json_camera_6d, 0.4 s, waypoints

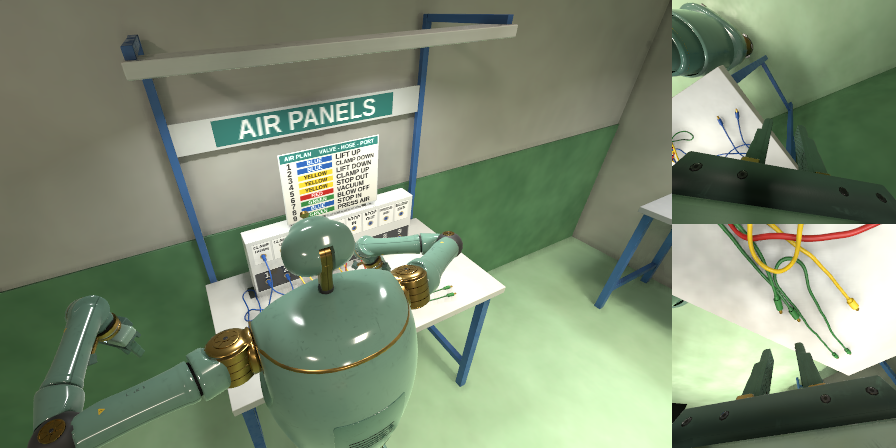R 202 251 1303, 46 79 41, 21 -54 81, 31. L -575 360 954, 11 70 70, -96 -10 25, 31. Base. Camera 1079, -4 -83 -55
{"right": {"position": [0.202, 0.251, 1.303], "rotation": [-0.859, 0.290, 0.421, 0.214, -0.544, 0.811], "gripper": 0.031}, "left": {"position": [-0.575, 0.360, 0.954], "rotation": [-0.244, 0.702, -0.669, -0.964, -0.100, 0.247], "gripper": 0.031}, "base": [0.000, 0.000, 0.000]}

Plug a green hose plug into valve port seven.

{"right": {"position": [0.204, 0.290, 1.327], "rotation": [-0.858, 0.292, 0.423, 0.216, -0.542, 0.812], "gripper": 0.031}, "left": {"position": [-0.576, 0.361, 0.954], "rotation": [-0.244, 0.703, -0.668, -0.964, -0.100, 0.247], "gripper": 0.031}, "base": [0.000, 0.000, 0.000]}
